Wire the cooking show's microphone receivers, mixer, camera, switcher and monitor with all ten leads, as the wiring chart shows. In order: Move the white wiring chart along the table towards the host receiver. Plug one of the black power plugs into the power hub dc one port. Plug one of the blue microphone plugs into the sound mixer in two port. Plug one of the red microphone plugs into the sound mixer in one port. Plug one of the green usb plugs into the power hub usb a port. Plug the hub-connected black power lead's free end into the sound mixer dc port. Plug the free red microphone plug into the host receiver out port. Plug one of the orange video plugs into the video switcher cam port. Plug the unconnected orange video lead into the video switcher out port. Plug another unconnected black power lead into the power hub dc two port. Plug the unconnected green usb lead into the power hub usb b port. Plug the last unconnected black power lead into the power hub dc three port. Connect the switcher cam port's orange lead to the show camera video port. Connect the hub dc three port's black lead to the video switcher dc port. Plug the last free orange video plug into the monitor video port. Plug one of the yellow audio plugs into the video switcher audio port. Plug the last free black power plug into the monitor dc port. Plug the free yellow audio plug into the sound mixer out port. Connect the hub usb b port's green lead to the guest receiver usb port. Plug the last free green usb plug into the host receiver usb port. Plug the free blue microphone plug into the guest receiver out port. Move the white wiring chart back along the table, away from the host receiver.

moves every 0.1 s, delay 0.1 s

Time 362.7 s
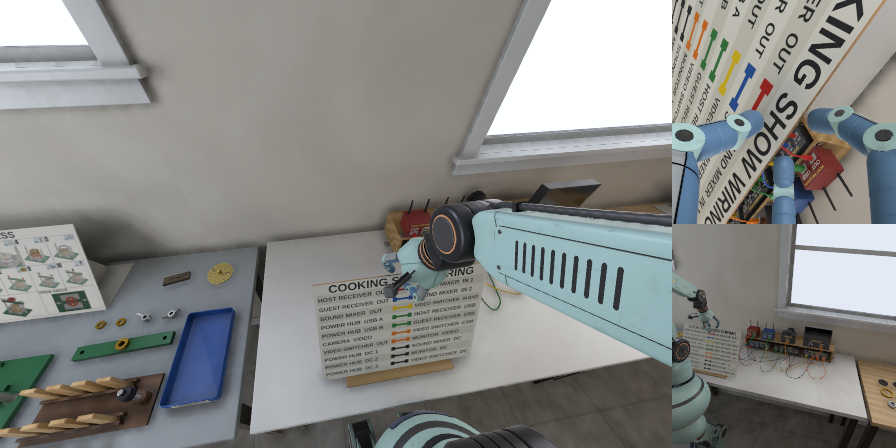C544 R538604320495594534487466593039t500473647i524514646m476514646e553506221 E492545

R502461491i499499500
R502459489
R501463489
R501470491
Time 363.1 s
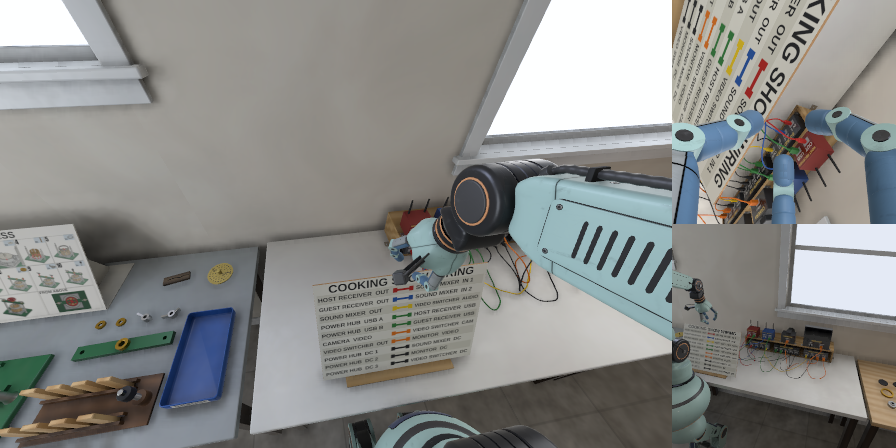C544 R538587316495594534487465593038t500473647i523513646m476513646e554509210 E492545

R501482495
hold
hold
hold
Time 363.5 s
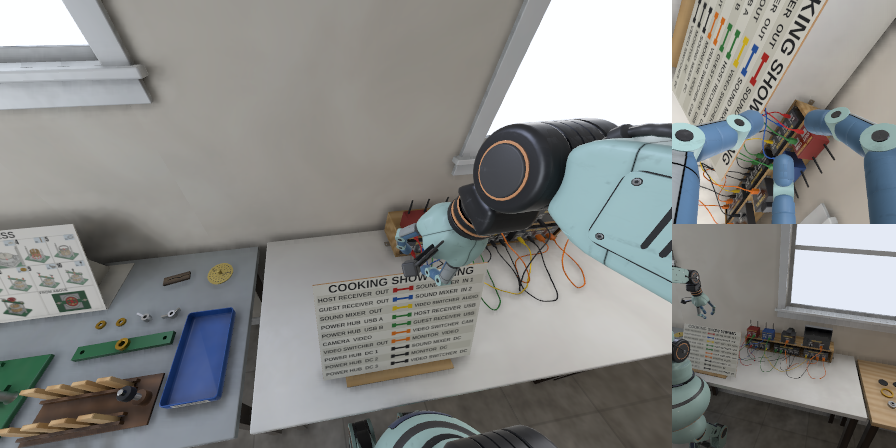C544 R538581314495594534487466593037t500473647i523513646m476513646e555509208 E492545

hold
hold
R500501500
hold
hold
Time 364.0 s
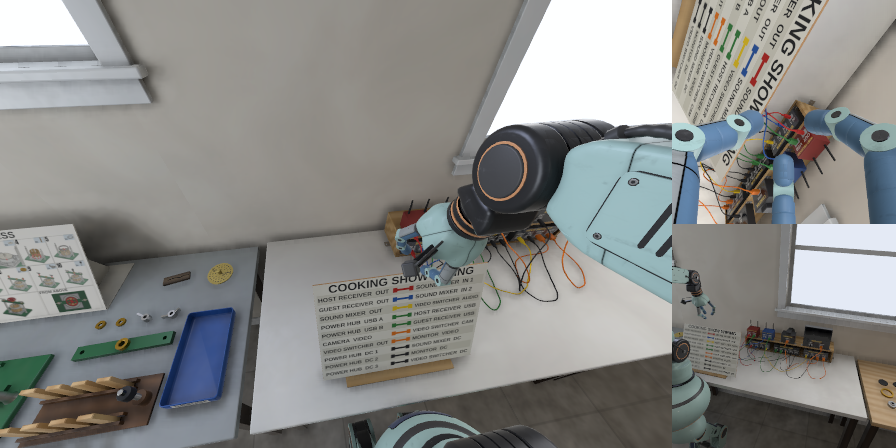C544 R538581314495594534487466593037t500473647i523513646m476513646e555509208 E492545

hold
hold
hold
hold
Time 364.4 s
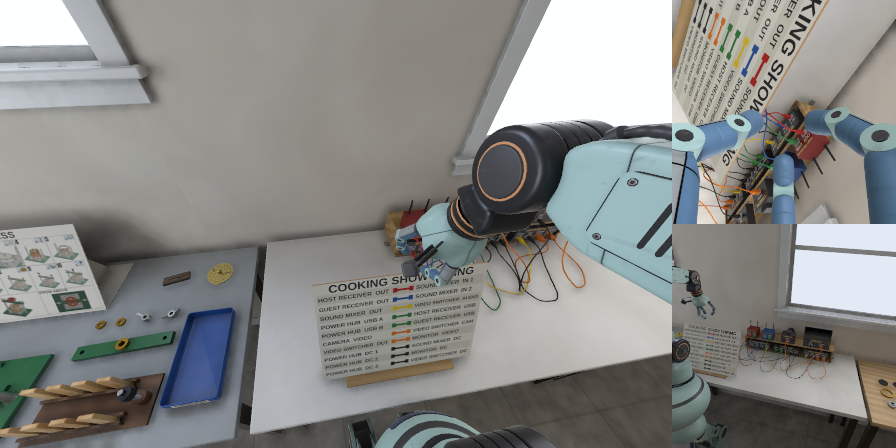C544 R538581314495594534487466593037t500473647i523513646m476513646e555509208 E492545

hold
hold
hold
hold
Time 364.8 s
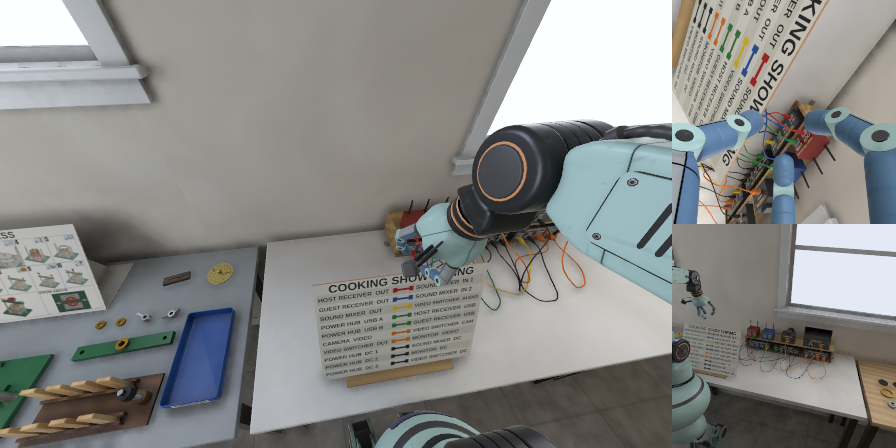C544 R538581314495594534487466593037t500473647i523513646m476513646e555509208 E492545

done
